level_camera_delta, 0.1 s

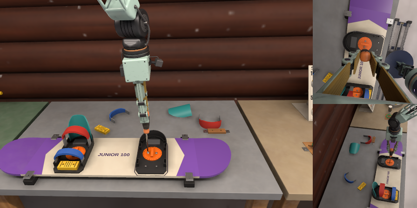R -62 468 715, 5 100 -2, -2 -2 -100, 32. Camera 717, -2 51 86, 100 3 0

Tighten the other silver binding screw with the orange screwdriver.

R500500499500459500485
